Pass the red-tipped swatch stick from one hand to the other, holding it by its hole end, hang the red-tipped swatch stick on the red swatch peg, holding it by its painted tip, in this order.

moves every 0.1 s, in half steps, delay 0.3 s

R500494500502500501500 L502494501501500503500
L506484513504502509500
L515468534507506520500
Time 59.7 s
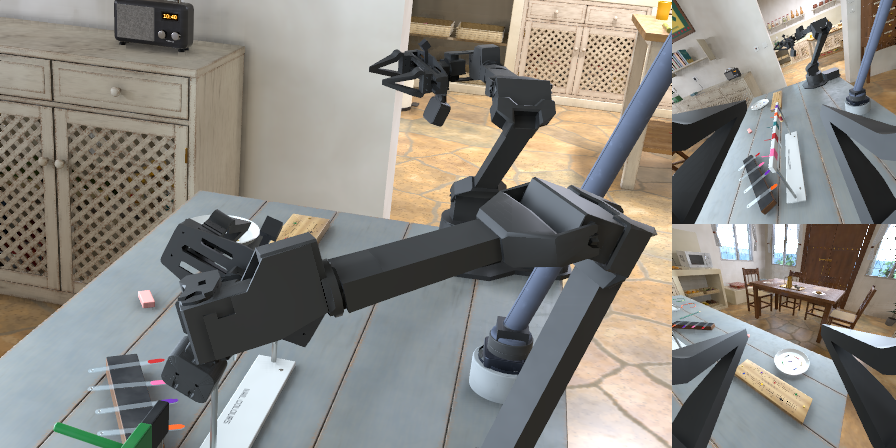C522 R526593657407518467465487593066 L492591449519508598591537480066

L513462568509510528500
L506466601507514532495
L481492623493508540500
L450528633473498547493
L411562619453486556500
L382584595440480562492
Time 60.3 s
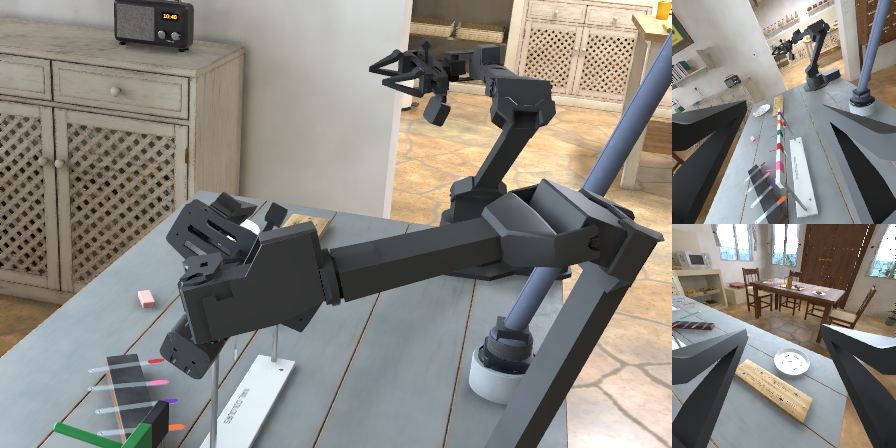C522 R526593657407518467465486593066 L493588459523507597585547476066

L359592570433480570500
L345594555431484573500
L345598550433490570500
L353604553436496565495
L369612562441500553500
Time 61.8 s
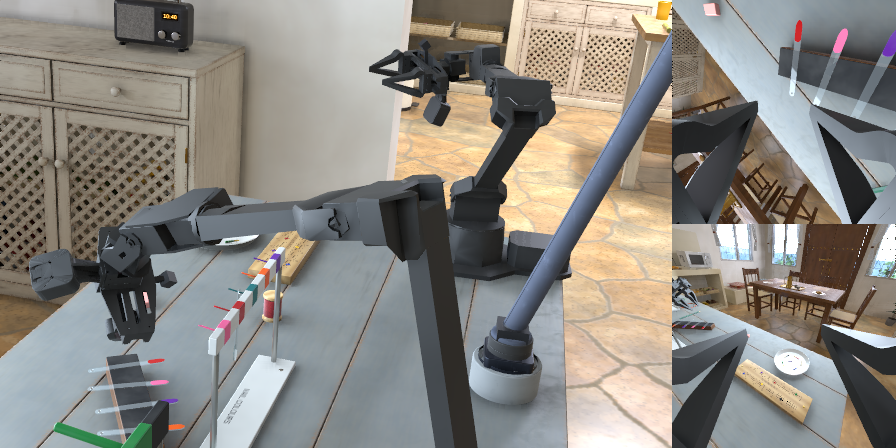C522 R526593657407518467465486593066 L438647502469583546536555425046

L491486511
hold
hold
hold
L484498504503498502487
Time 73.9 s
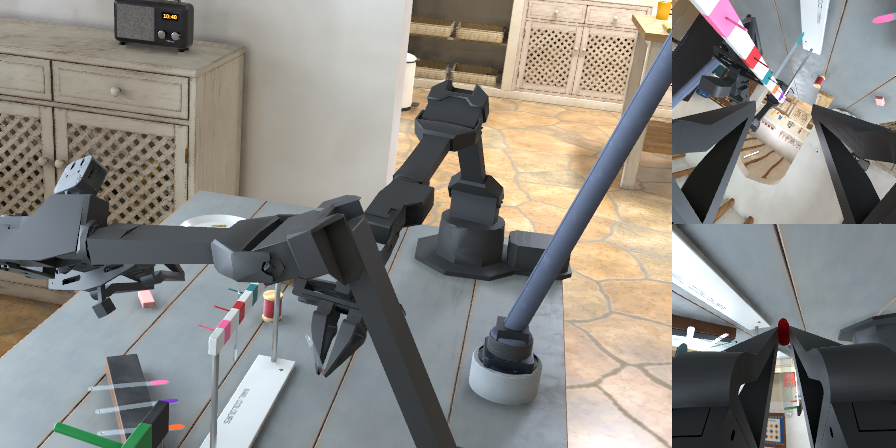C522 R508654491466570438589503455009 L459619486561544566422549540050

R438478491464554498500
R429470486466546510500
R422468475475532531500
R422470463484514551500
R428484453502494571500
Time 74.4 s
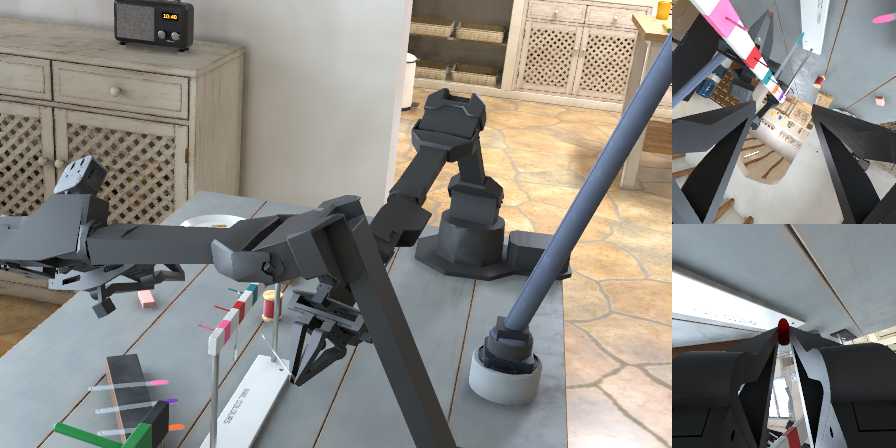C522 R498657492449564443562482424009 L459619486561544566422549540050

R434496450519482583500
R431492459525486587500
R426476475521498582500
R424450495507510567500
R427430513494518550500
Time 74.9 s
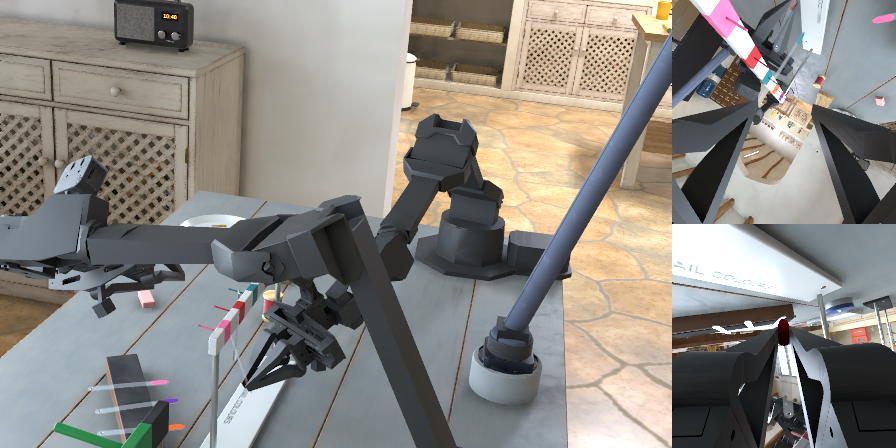C522 R484658486428540444562502422009 L459619486561544566422549540050

R439426520485518533500
R454432519485514521500
R472446512
R485458505492506509500
hold
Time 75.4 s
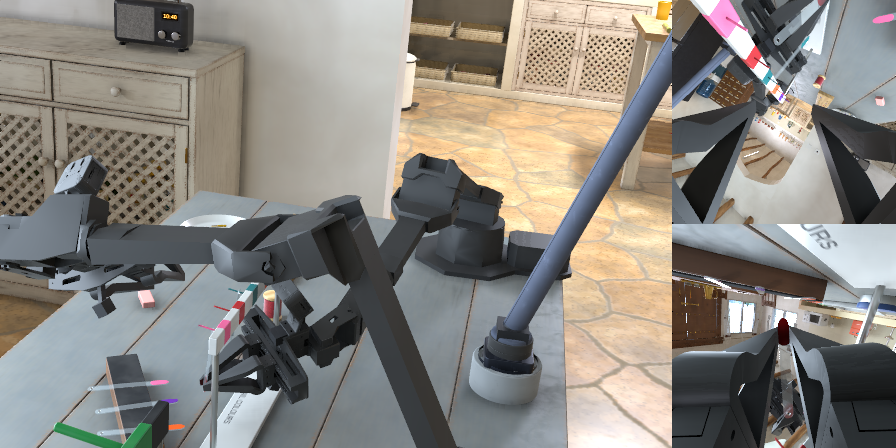C522 R472654486415514450552527419009 L459619486561544566422549540050

hold
hold
R499442497491500507500
R500420496489500510500
R503410495487500513500
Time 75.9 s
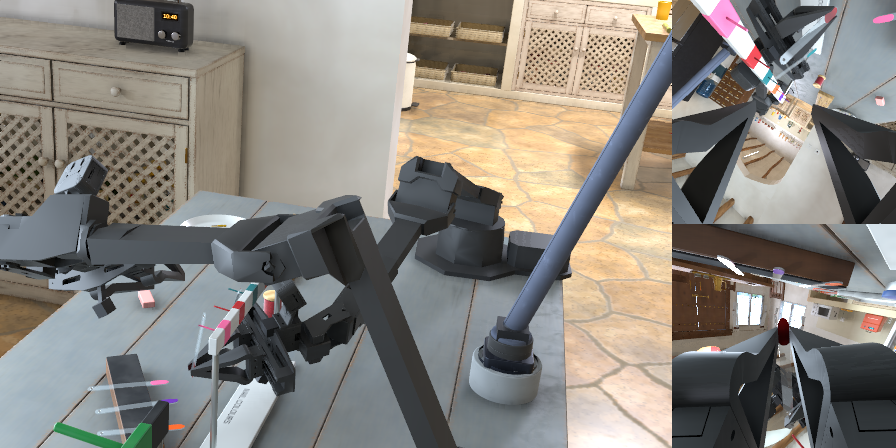C522 R469652487413510452548527417009 L459619486561544566423549540050

R503406495486500515500
R505404496485500514500
R505406496485500514500
hold
R504416498
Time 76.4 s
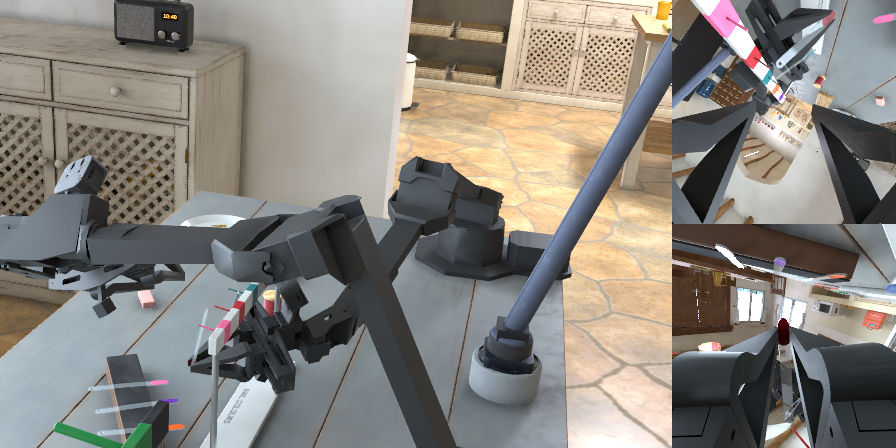C522 R470649487412506452547528416009 L459619486561544566423549540050

hold
hold
hold
hold
R503436495490498506500
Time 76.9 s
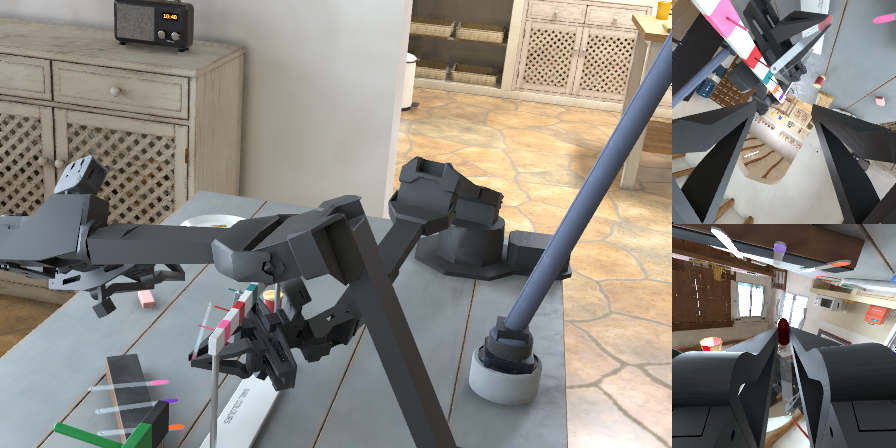C522 R470648487412503452547528416009 L459619486561544566423549540050

R505448491489498503500
R506450490
R508450491487498502500
R508452491
L506464497
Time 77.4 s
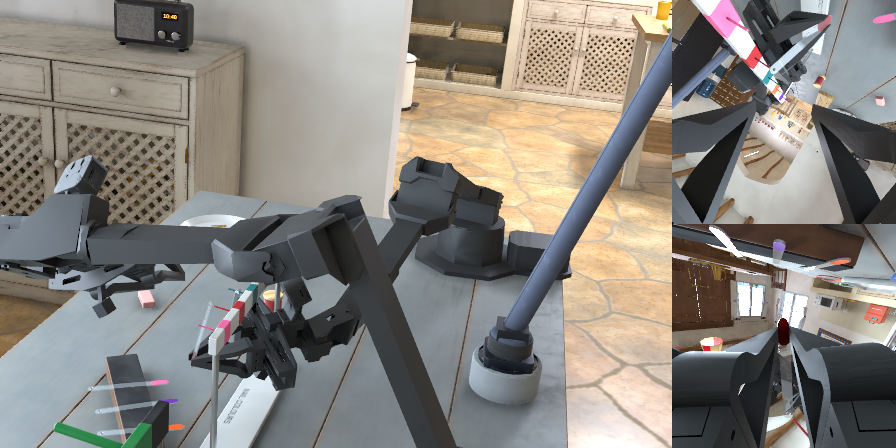C522 R470647487412503452547527416009 L459619486561544566423549540050

R506456494492498502500
hold
hold
hold
hold
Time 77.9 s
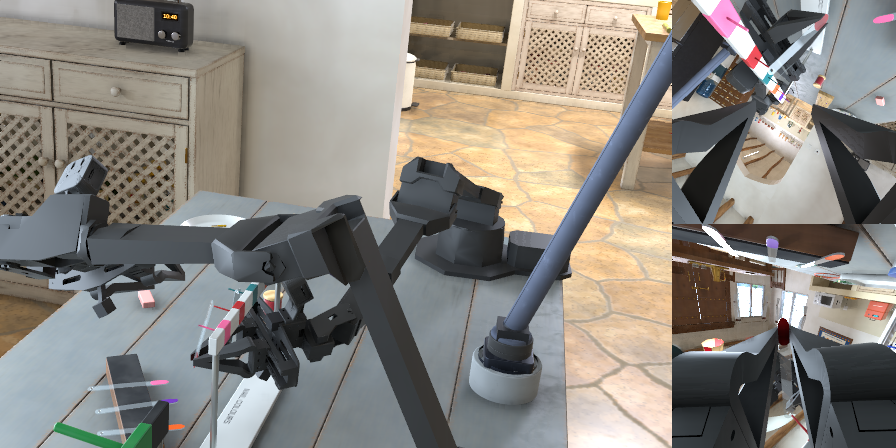C522 R471647486413503451548524415009 L459619486561544566423549540050

R505456496492500502500
R506456494490500501500
R509458493489500498500
R509456493
R510456492488498500500
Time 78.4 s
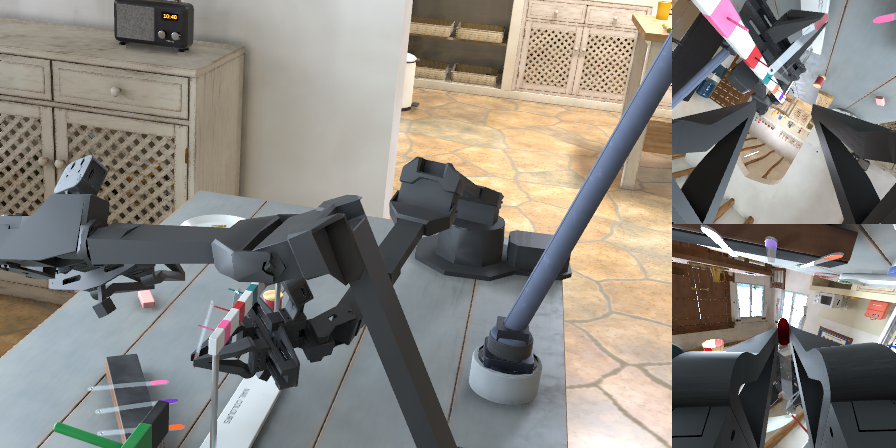C522 R471647486413503451548523415009 L459619486561544566423549540050

R510454492488498500500
R511454490488498500500
R513454489488498500500
R514454488488498500500
R514454488488498500500
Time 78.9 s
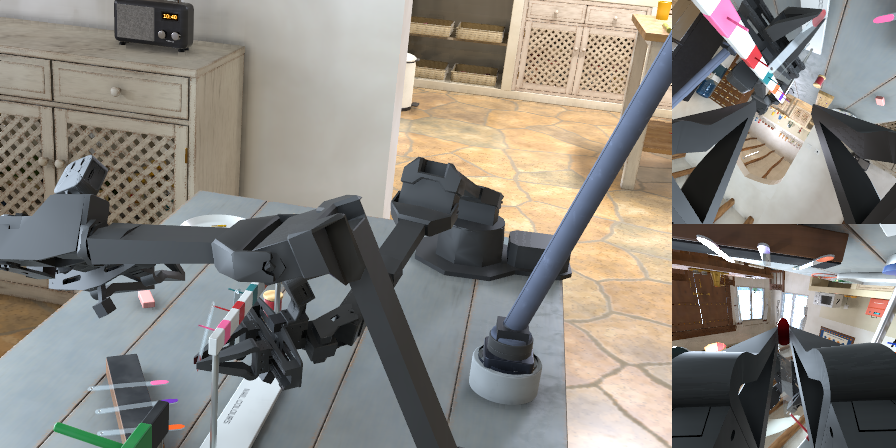C522 R472648486413504451549519415009 L459619486561544566423549540050

R513454489
hold
hold
hold
hold
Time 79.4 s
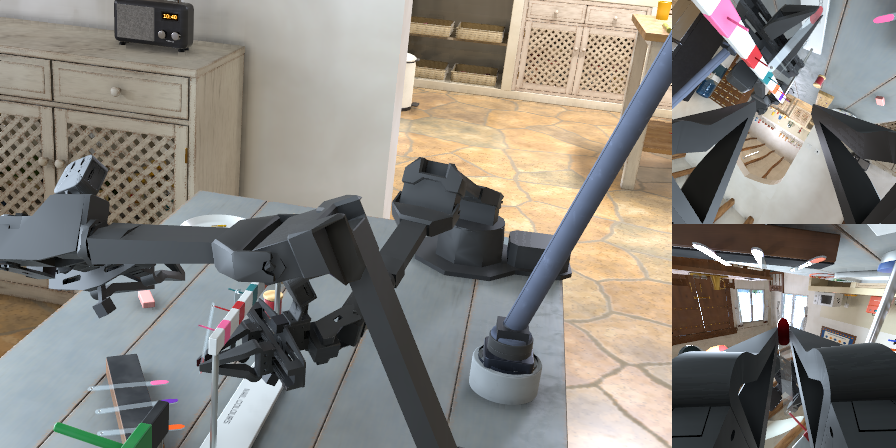C522 R473648485413505451549516414009 L459619486561544566422549540050

hold
R500452496
R495450501492500505500
R492450502
R492450502
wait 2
R496452500492500505500
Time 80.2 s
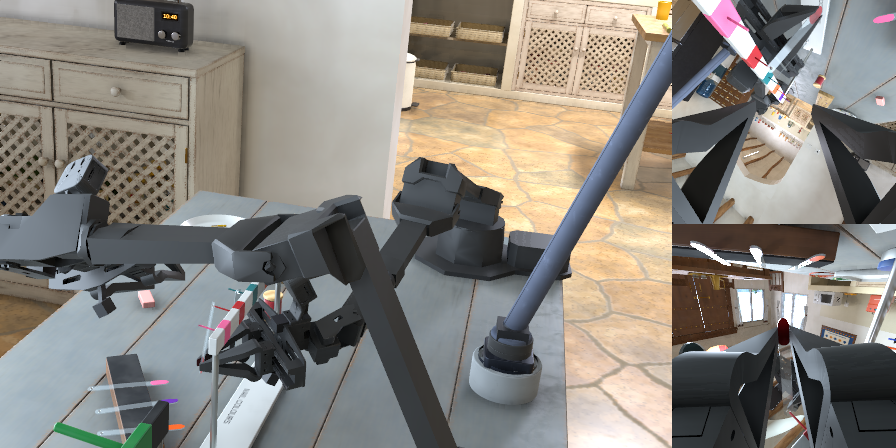C522 R472648485413504451549516414009 L459619486561544566422549540050

hold
hold
R501452498
R505454496494498503500
hold
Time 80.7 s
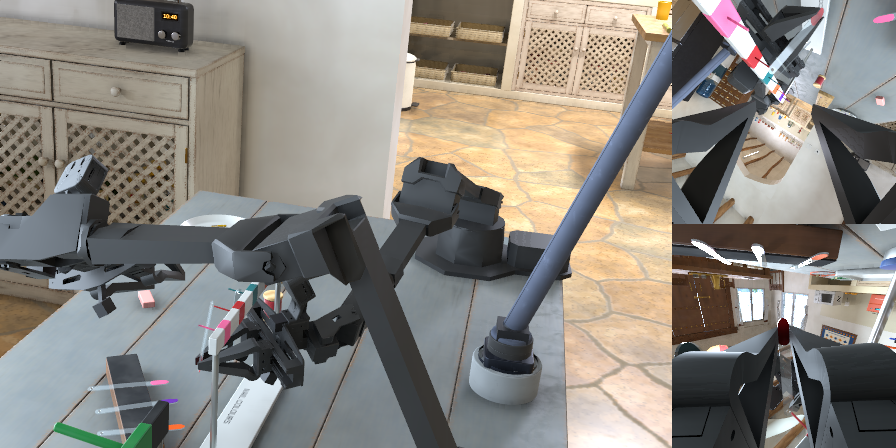C522 R472648485413504451549516414009 L459619486561544566422549540050

R506454494
R507452492
R510450492492498502500
R510450492490498501500
R510452492
R511452490488498500500
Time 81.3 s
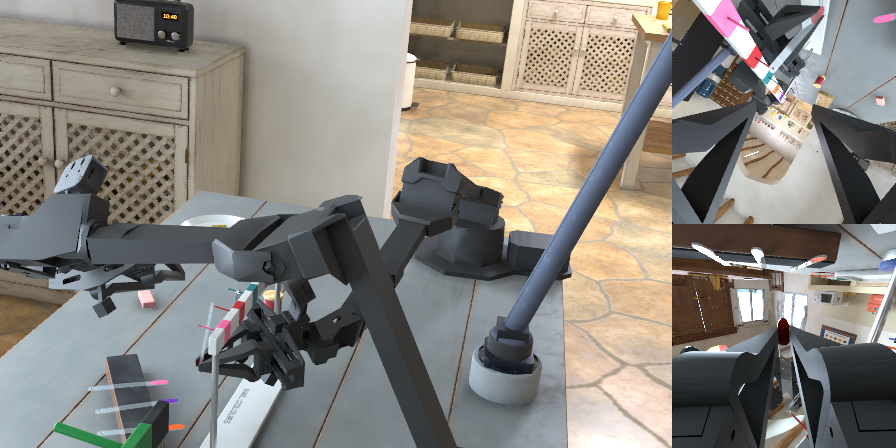C522 R473648485413504450550516415009 L459619486561544566422549540050

R512452491488498500500
R513452489487498499500
R513452489487498499500
hold
hold
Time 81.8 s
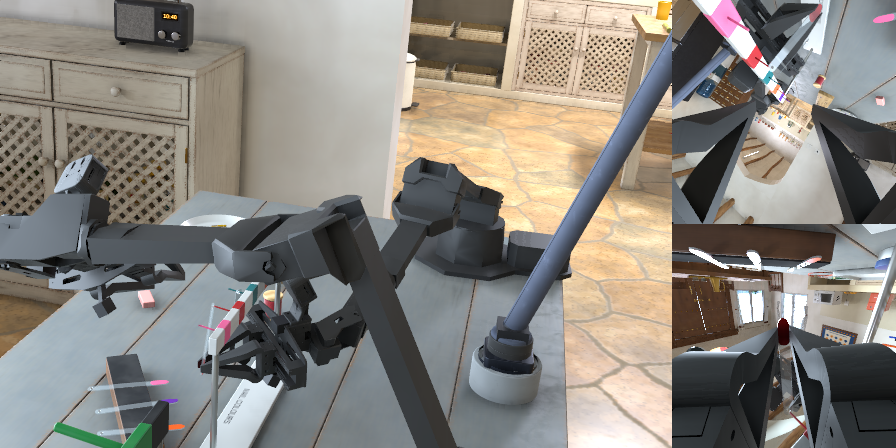C522 R473648485413505450550513414009 L459619486561544566422549540050

hold
R508450491
R508448491492498505500
R508446491
R508444491
R508442491
R508442491491498507500
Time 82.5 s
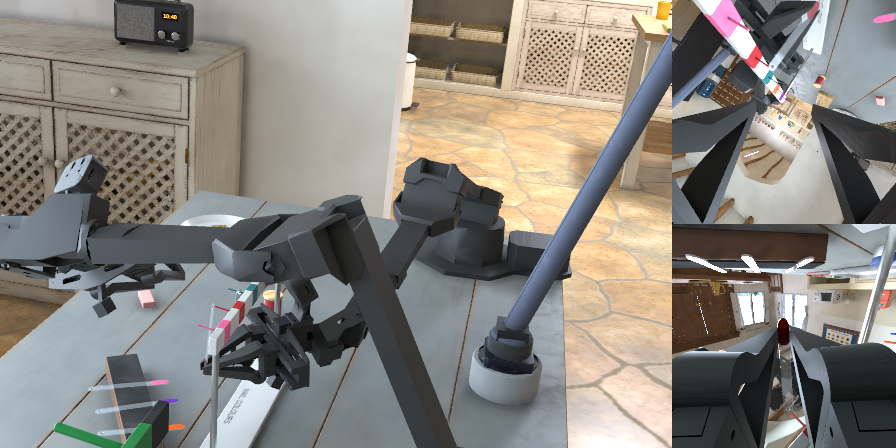C522 R474649484414505450550510414009 L459619486561544566422549540050

R511442490
R511442490490498506500
R511442490488498505500
R510444492
R509444493489498503500
R506446494
hold
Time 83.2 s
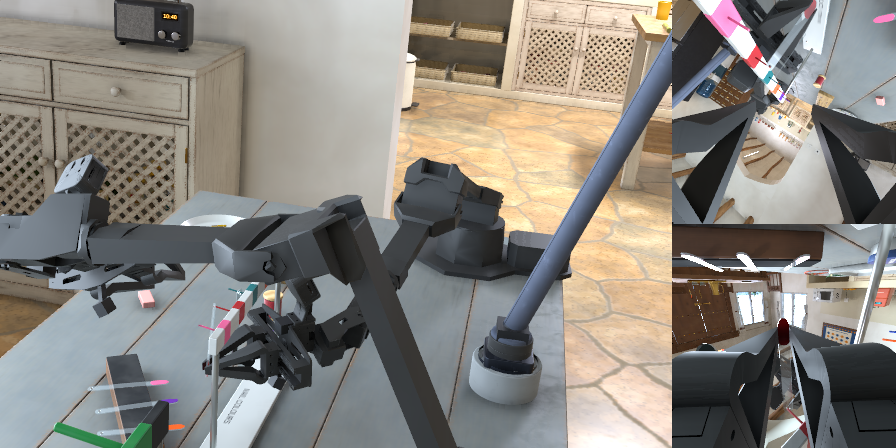C522 R475648484414504449551508414009 L459619486561544566422549540050

hold
R506448494
R508448495
R509450496492500505500
hold
R509450496495500509500
R508450498496500511500
R505450499497500512500
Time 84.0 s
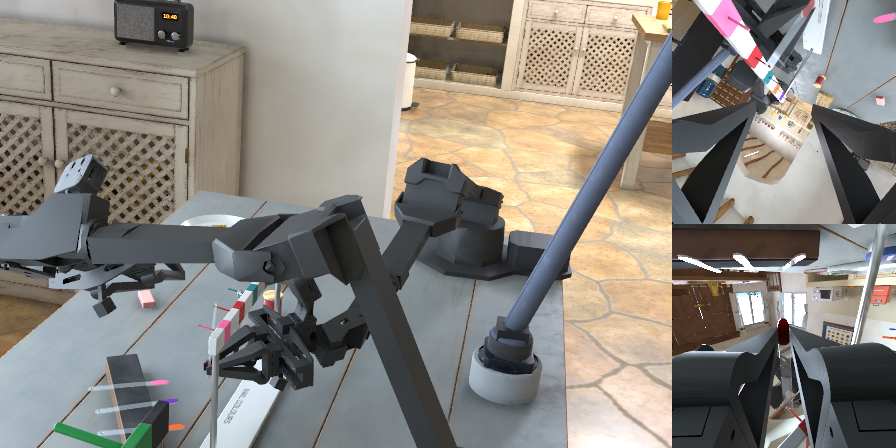C522 R475648483414504449551507414009 L459619486561544566422549540050

R505452499499498513500
R506452497499498513500
hold
hold
R504452498496500507515
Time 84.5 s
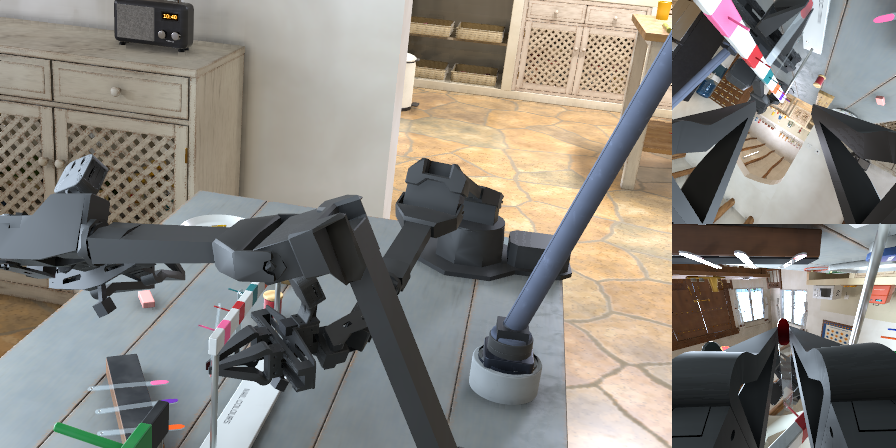C522 R476648483414501449551510415009 L459619486561544566422549540050

R504452498496500507500
hold
hold
R504454498
hold
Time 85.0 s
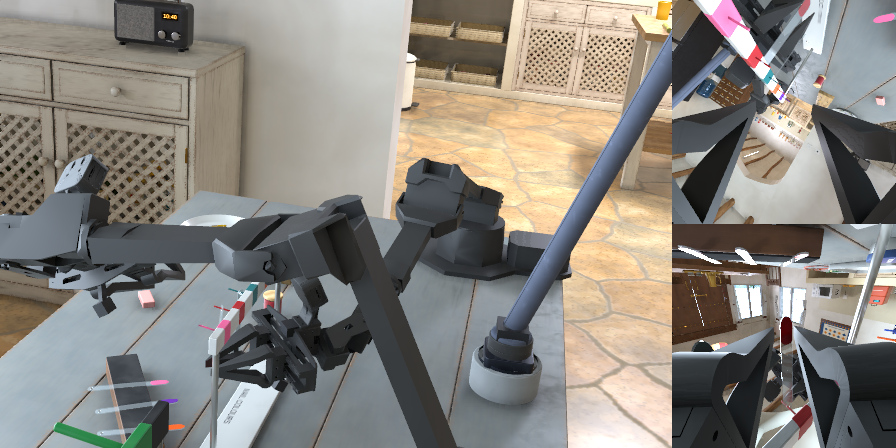C522 R476648483414500449551513415024 L459619486561544566422549540050

R504452498495498504500 L505468499505500508500
R504446500492494498500 L501474498504500505500
R508438502491486488500 L497480498503500502500
R518432508492480474500 L493478496
R531424518492478463500 L490476494
R552432526496482451500 L487476490
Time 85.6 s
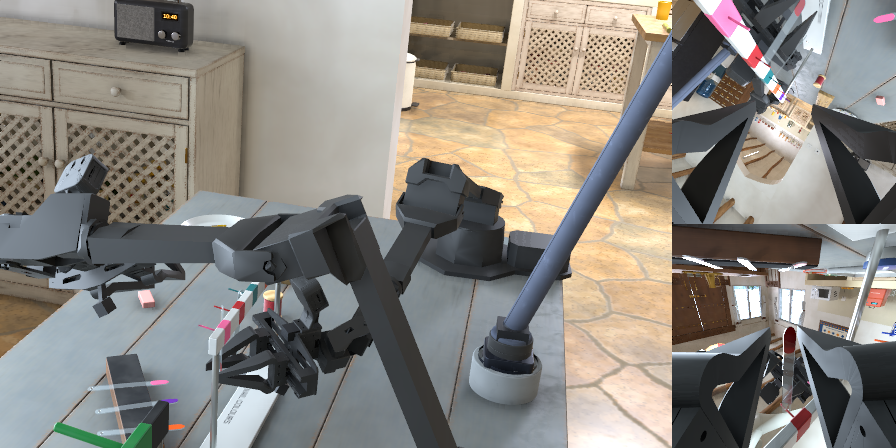C522 R477652484416504447553512416024 L459619486562544566423549540050

R568444531500486444500 L487474487
R569448529504492446500 L486472485
R567448521504496454500 L484470484
R560448512509494461500 L484468484
R556448507511490469500 L484468484
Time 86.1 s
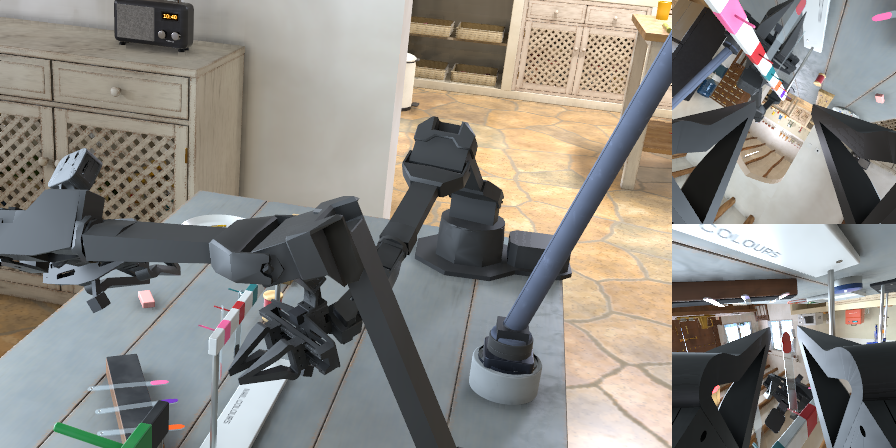C522 R486654489428534440563497422024 L458616484562543566423549540050

R551448504513482478500 L486472485
R542444499508482486500 L488474486
R527440497501488494500
R515436495
hold
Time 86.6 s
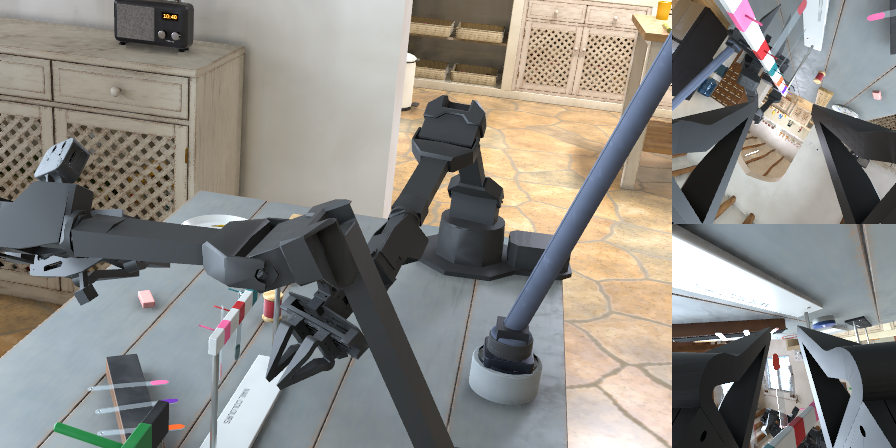C522 R496658492441557443568496427024 L455613481562543566423549540050

hold
R503430495491498504500
hold
hold
hold
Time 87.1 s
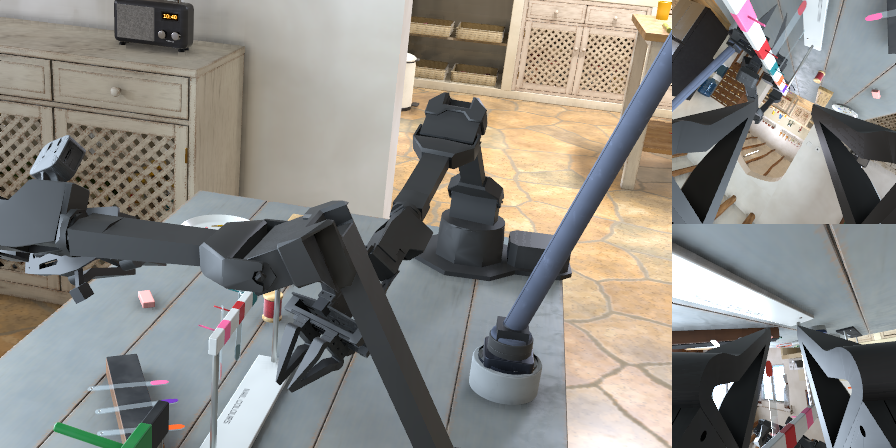C522 R498658492444560443569496428024 L455612481561543566423549540050

hold
hold
hold
hold
hold
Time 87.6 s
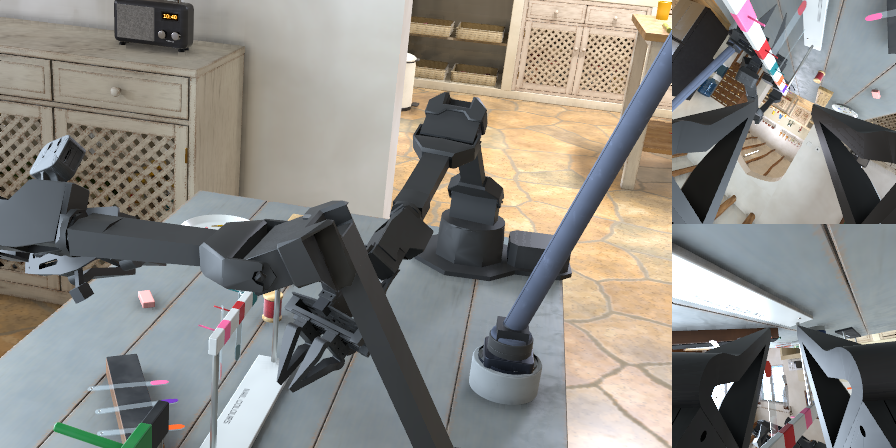C522 R498658492444560442570496428024 L455612481561543566422549540050

hold
hold
hold
hold
hold
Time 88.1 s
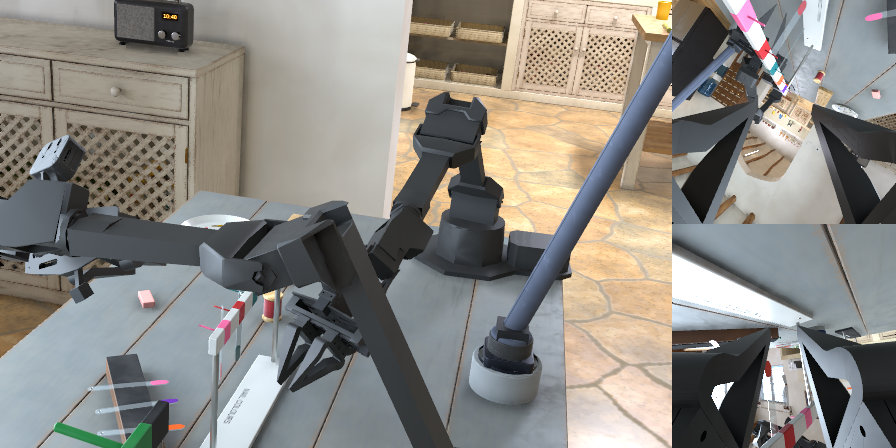C522 R498658492444560442570496428024 L455612481561543566422549540050

R499432495
hold
hold
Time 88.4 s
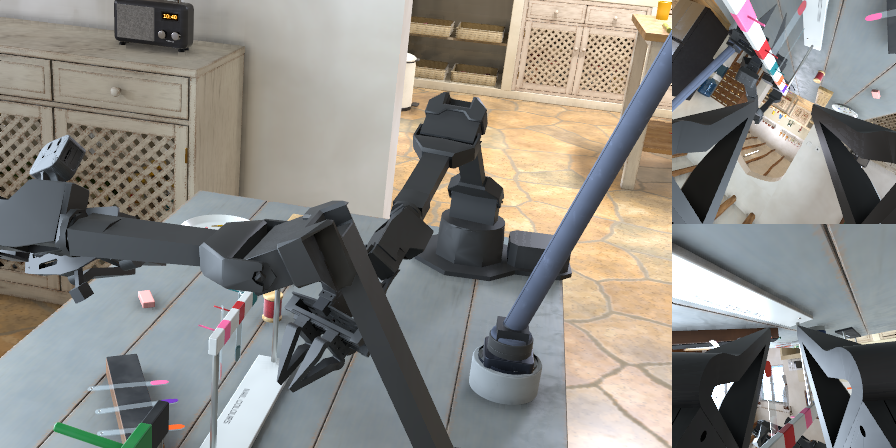C522 R498658492444560442570496428024 L455612481561543566422549540050

hold
hold
hold
hold
hold
hold
hold
hold
R499432495
done
